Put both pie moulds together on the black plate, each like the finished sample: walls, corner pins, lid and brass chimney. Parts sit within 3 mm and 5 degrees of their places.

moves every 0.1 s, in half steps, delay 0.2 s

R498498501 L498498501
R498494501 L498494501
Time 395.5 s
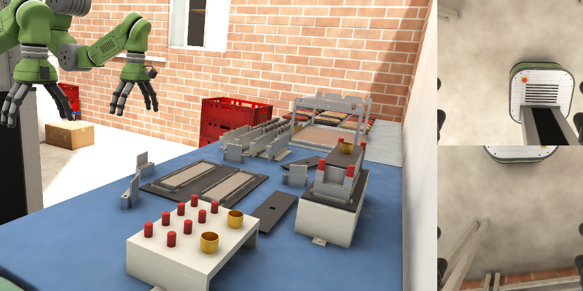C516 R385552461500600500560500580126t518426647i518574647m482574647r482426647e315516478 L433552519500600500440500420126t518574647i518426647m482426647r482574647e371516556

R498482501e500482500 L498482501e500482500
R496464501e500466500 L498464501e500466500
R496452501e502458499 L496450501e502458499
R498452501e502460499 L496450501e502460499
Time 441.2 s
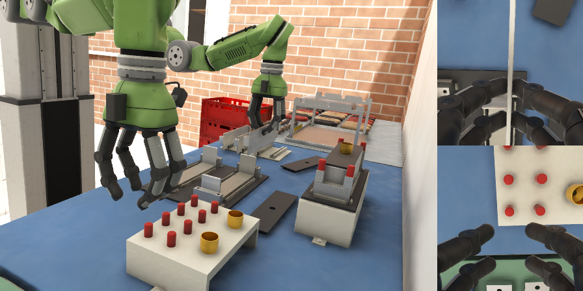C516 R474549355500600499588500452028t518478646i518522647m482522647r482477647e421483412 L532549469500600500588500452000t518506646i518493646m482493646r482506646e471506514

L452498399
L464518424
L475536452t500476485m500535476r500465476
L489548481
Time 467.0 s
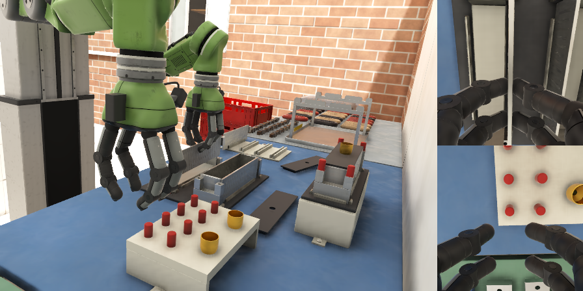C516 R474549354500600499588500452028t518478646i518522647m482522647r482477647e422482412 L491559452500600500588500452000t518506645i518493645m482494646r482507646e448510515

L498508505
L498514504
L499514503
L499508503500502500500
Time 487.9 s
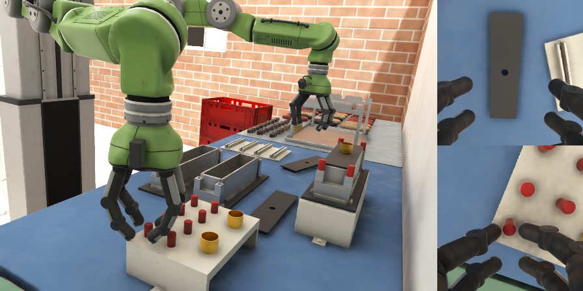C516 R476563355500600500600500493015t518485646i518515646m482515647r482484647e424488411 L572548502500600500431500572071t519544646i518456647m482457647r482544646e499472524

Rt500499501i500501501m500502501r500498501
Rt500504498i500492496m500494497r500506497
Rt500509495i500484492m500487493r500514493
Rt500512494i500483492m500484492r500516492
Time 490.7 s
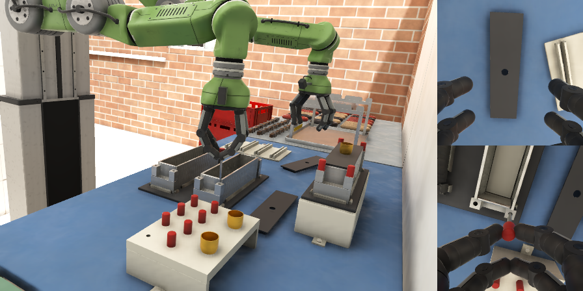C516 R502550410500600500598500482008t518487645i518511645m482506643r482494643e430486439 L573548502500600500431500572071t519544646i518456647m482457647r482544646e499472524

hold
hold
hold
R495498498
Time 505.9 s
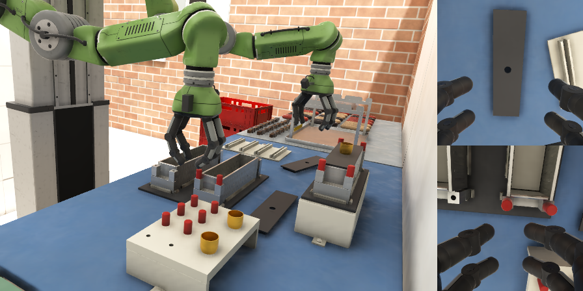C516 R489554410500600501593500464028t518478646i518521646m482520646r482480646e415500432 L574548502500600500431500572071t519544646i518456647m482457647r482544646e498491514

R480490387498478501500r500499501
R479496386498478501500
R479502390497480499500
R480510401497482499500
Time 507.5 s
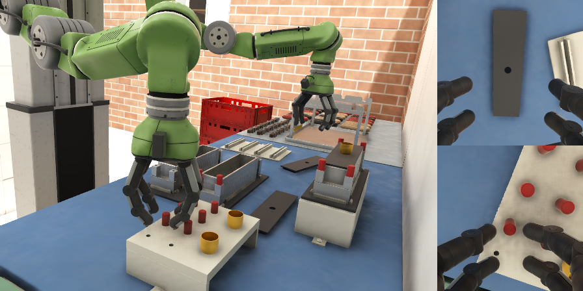C516 R481563364500600501600500493021t518482647i518518647m482519647r482483647e423504415 L574548501500600500431500572071t519544646i518456647m482457647r482544646e498491514

Rt500501500i500499500m500499500r500501500
Rt500507498i500491497m500492497r500507497
Rt500512495i500484493m500484493r500515493
R497500499t500514494i500480491m500482492r500518492
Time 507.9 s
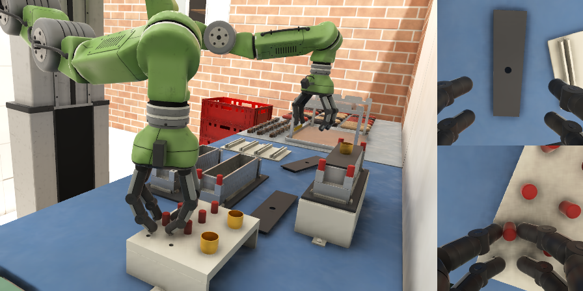C516 R481565364500600500600500493012t518486647i518514647m482513646r482488646e423505415 L574548501500600500431500572071t519544646i518456647m482457647r482544646e498491514

Rr500512494
Rr500512495
hold
R498494501
R498472501
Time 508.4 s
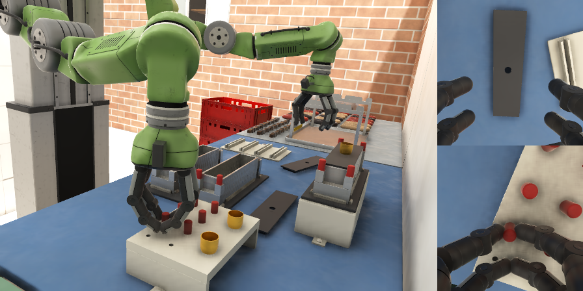C516 R481565364500600500600500493007t518489646i518512646m482506643r482495643e423505415 L574548501500600500431500572071t519544646i518456647m482457647r482544646e498491514

R497448502
R498428504e505476497
R499418510e506474499
R502432540500502500500
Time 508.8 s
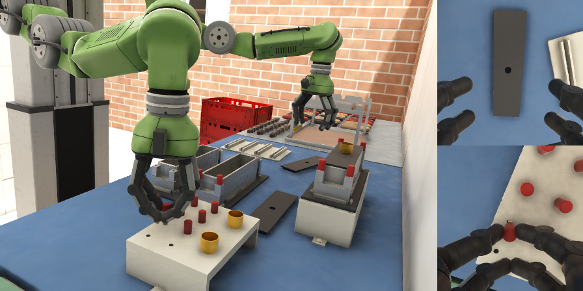C516 R481559364500600500600500493007t518489646i518512646m482506644r482495644e423503415 L574548501500600500431500572071t519544646i518456647m482457647r482544646e498491514

R505454573500504500500
R500470601501506502500
R493480617501508502500e467496551
R487488623501508502500e460510551
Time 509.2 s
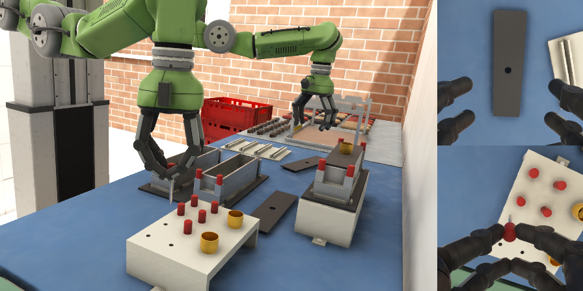C516 R482545372501600499600499492007t518489646i518512646m482506644r482495644e421498419 L574548501500600500431500572071t519544646i518456647m482457647r482544646e498490514

R482494623503506501500e457512545
R479496620503506501500e457512538 Le502498499
R479500618503508501500
R481512608503506501500
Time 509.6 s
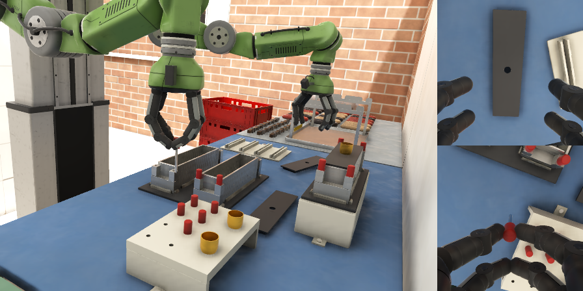C516 R480542398501600499599499486007t518489646i518512646m482506644r482495644e412499431 L574548502500600500431500572071t519544646i518456647m482457647r482544646e498490514

R485524591503506501500
R490538556
R495542524
R499528505
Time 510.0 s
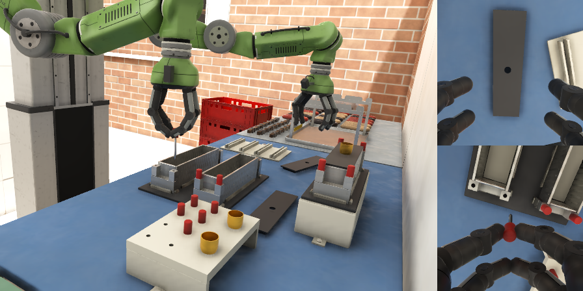C516 R477544421501600498598499481007t518489646i518512646m482506644r482495644e402500436 L574548502500600500431500572071t519544646i518456647m482457647r482544646e498490514

hold
hold
hold
R494502501
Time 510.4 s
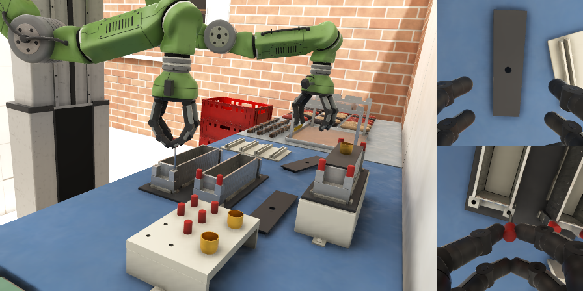C516 R476550424500600499598500481007t518489646i518512646m482506644r482495644e401503437 L574548501500600500431500572071t519544646i518456647m482457647r482544646e498490514

R491506500503500501500
R494512501
R497518499
R497526499
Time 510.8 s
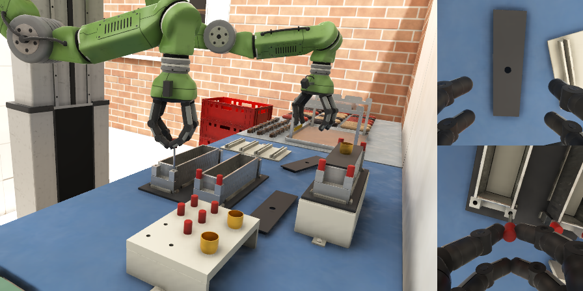C516 R476551424500600500598500481007t518489646i518512646m482506644r482495644e401503437 L574548502500600500431500572071t519544646i518456647m482457647r482544646e498490514

R497532499
R497536499
R498536501499500498500
R497530502
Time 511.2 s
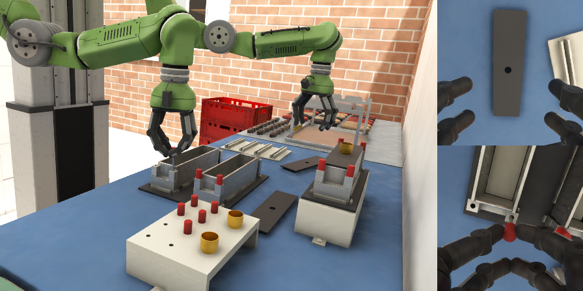C516 R476556424500600501598501481007t518489646i518512646m482506644r482495644e400506437 L574548501500600500431500572071t519544646i518456647m482457647r482544646e498490514

R497522499
R497516499
R497512499
hold
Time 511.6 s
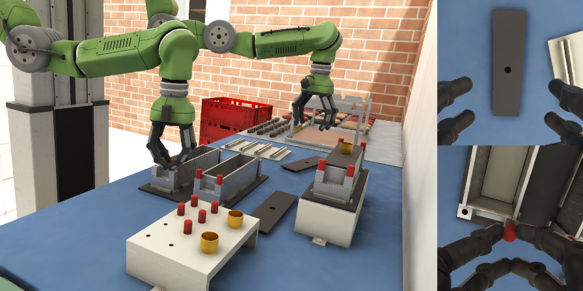C516 R476563425500600500598500481007t518489646i518512646m482506644r482495644e400508437 L574548501500600500431500572071t519544646i518456647m482457647r482544646e498490514

R496502500
hold
hold
Rt500510496i500486495m500491496r500509496
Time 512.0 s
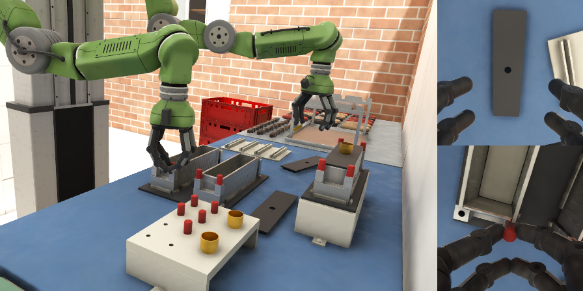C516 R476565424500600500598500481007t518489646i518512646m482506644r482495644e399509437 L574548502500600500431500572071t519544646i518456647m482457647r482544646e498490514

R497500499t500503499i500495499m500497499r500503499
Rt500499500i500501500m500501500r500499500
Rt500499500m500501500r500499500
Rt500498500i500502500m500502500r500498500
R497496499t500498500i500502500m500502500r500498500
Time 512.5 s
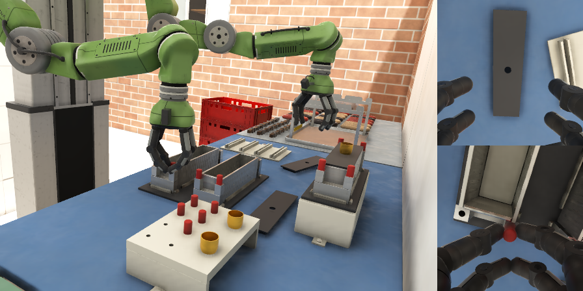C516 R476564424500600500598500481009t518488646i518513646m482507644r482494644e399509437 L574548502500600500431500572071t519544646i518456647m482457647r482544646e498490514

R497476499t500494500i500506500m500507501r500493501
R499458498t500492500i500508500m500511501r500488501
R500452484500510500500m500511502r500488502
R503456461500522500500m500508501
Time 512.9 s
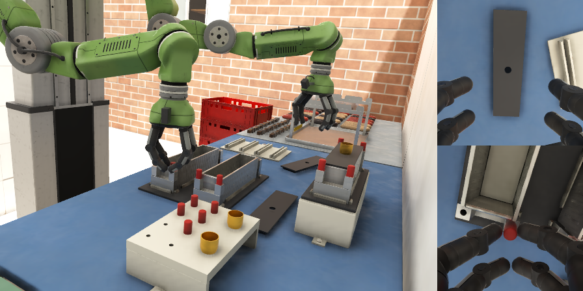C516 R475564424500600500598500481014t518485646i518515646m482509644r482492644e399508437 L574548501500600500431500572071t519544646i518456647m482457647r482544646e498490514

R510466432500536500500r500495501
R515474409500550500500
R516484394500558500500
R516490387500562500500
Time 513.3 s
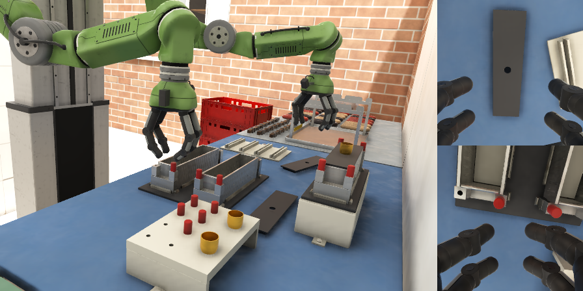C516 R477553416501600500594500465028t518478646i518522646m482521646r482479646e403504436 L574548502500600500431500572071t519544646i518456647m482457647r482544646e498490514

R518494386498564501500
R518494386497562499500m500501500
R516496387497562499500
R517502392497560499500
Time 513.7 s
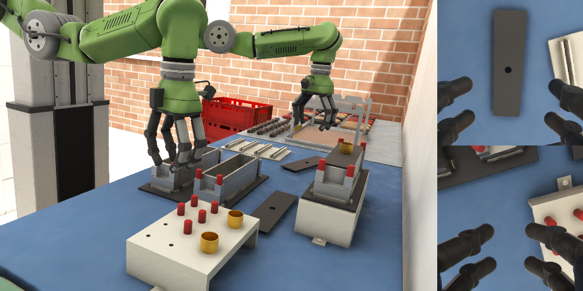C516 R480551395500600502573501432029t518478646i518522646m482522646r482478646e414500428 L574548501500600500431500572071t519544646i518456647m482457647r482544646e498490514

R515510404497554499500
R511520422497544499500
R506530453496526498500
R504536482496510498500
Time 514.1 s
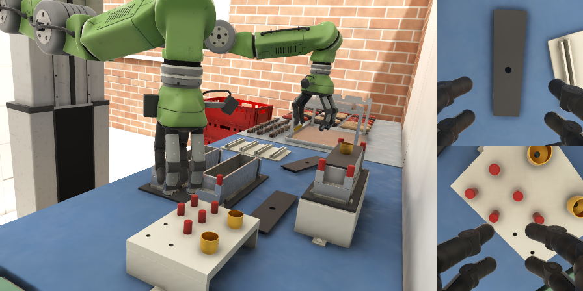C516 R485552371500600501535501406029t518478646i518522646m482522646r482478646e425497416 L574548501500600500431500572071t519544646i518456647m482457647r482544646e498490514

R501524497
hold
hold
hold
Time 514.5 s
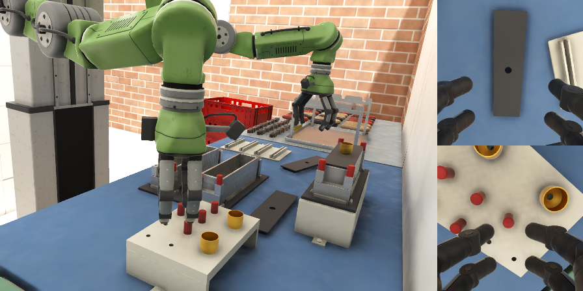C516 R486558362500600501519501402029t518478646i518522646m482523646r482478646e427498412 L574548501500600500431500572071t519544646i518456647m482457647r482544646e498490514

R498500501
hold
R498506501t500505500i500495500m500496500r500505500
R499520503500502500500t500511500i500489500m500490500r500510500
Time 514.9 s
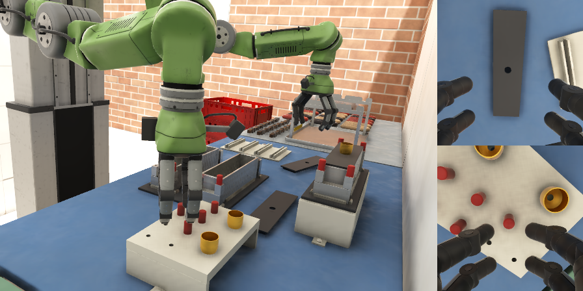C516 R486559362500600500519500402029t518478646i518522646m482523646r482478646e427498413 L574548501500600500431500572071t519544646i518456647m482457647r482544646e498490514

R499528503i500489500m500489500r500511500
R498526501t500502499i500497499m500497499r500503499
R497518502t500506498i500490497m500491497r500510497
R497508502t500511495i500484493m500485494r500516493
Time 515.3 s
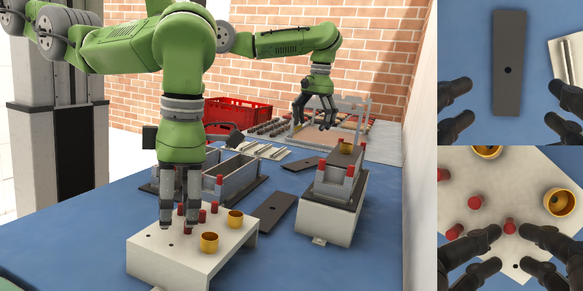C516 R486562363500600500518500402012t518487646i518514647m482515646r482486646e427500413 L574548501500600500431500572071t519544646i518456647m482457647r482544646e498490514

R498502501t500514495i500481492m500482493r500518492
Rm500488495
Ri500482492m500489495r500511495
hold
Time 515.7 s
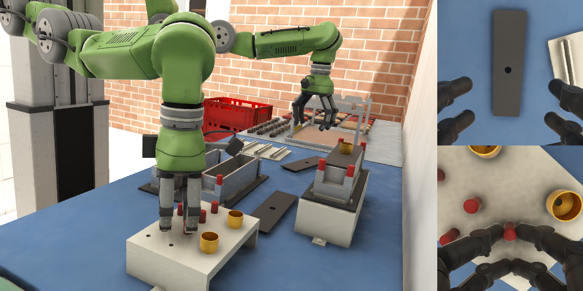C516 R486565363500600500519500402008t518488646i518512646m482506643r482495643e427501413 L574548501500600500431500572071t519544646i518456647m482457647r482544646e498490514

hold
R497476499
R496448500
R497426502
R497420511500496500500
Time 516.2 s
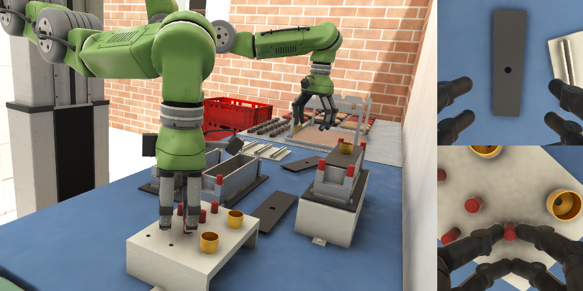C516 R486563363500600500519500402007t518489646i518512646m482506643r482495643e427500413 L574548501500600500431500572071t519544646i518456647m482457647r482544646e498490514

R494432538500486500500
R488454569503474501500
R481470596501462502500
R475482613501456502500
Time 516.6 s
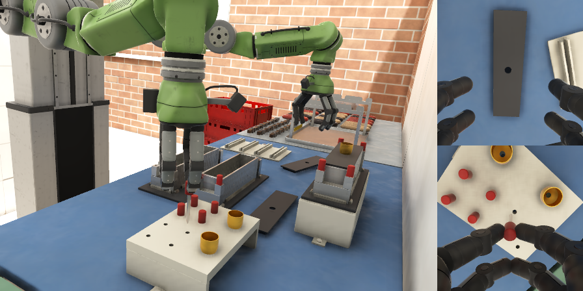C516 R486549364501600499521499402007t518489646i518512646m482506643r482495643e425494415 L574548501500600500431500572071t519544646i518456647m482457647r482544646e498490514

R469488619501454502500
R463492618501452502500
R461494617503452501500 L497498499499500498500
R457496614504452502500
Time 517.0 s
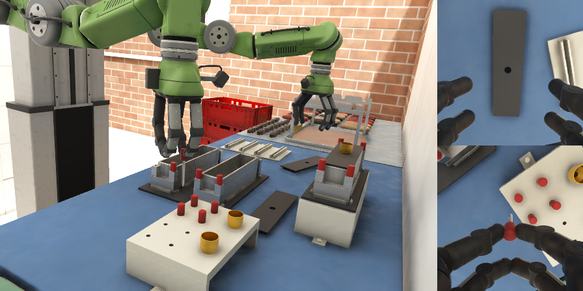C516 R481543389501600499552499414007t518489646i518512646m482506643r482495643e414494428 L574548502500600500431500572071t519544646i518456647m482457647r482544646e498490514

R452498610502452503500
R448502608501454502500
R450512595503460501500
R457522578504466502500
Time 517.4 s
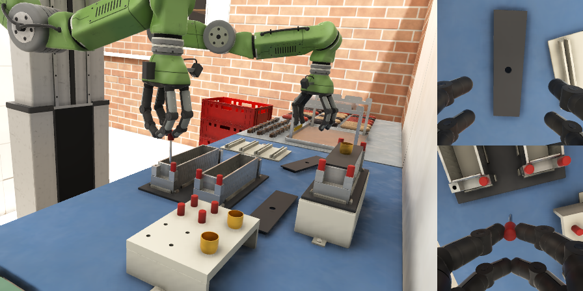C516 R472542414500600499579499438007t518489646i518512646m482506643r482495643e400498437 L574548501500600500431500572071t519544646i518456647m482457647r482544646e498490514

R473536545504480502500
R489542518503492501500
R498528504
hold
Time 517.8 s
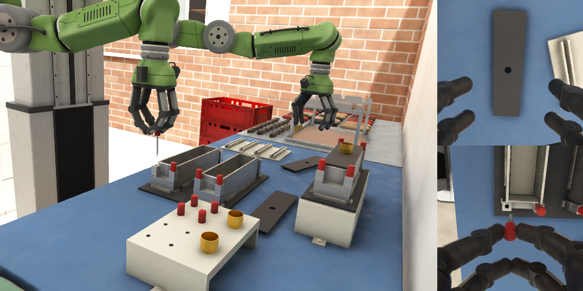C516 R464545430500600499591499458007t518489646i518512646m482506643r482495643e388499438 L574548502500600500431500572071t519544646i518456647m482457647r482544646e498490514

hold
hold
R495502503
R493506504
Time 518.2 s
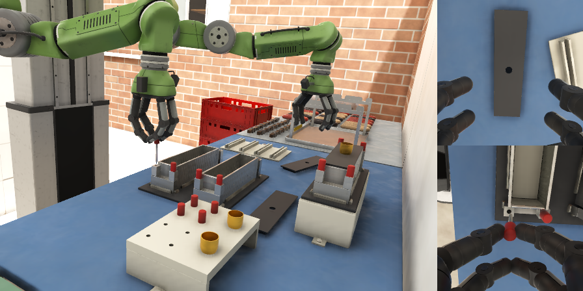C516 R464550431500600500591500459007t518489646i518512646m482506643r482495643e388501438 L574548501500600500431500572071t519544646i518456647m482457647r482544646e498490514

R495512503e498516501 Le502498499
R497516502
R498524501
R497532499
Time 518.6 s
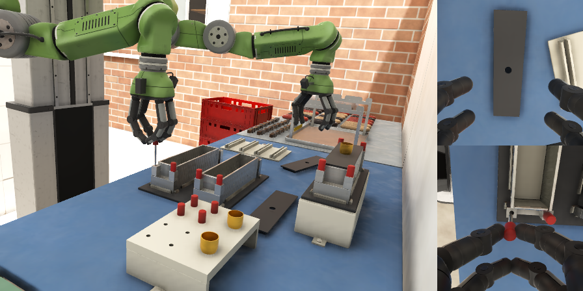C516 R463552431500600500591500459007t518489646i518512646m482506643r482495643e387502438 L574548502500600500431500572071t519544646i518456647m482457647r482544646e498490514

R498536501
R498536501
R497530499
R497522499
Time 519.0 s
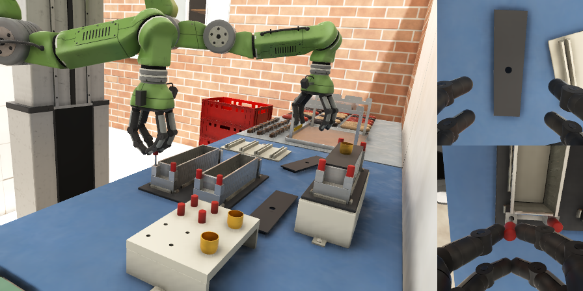C516 R463557431500600500591500459007t518489646i518512646m482506643r482495643e387506438 L574548501500600500431500572071t519544646i518456647m482457647r482544646e498490514

R496516500
R498512501
hold
hold
